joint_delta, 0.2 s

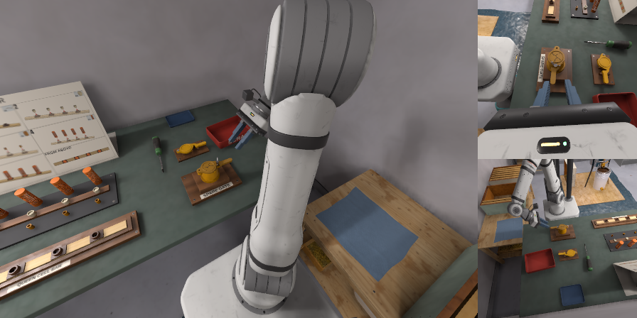R joints 38 10 115 33 85 33, 402 -113 144, 1 69 -72, 99 9 10, 30. Torso joints 390. Camera -7 107 562, 59 -33 -73, -49 -87 0

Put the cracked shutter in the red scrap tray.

R508513527508485549500
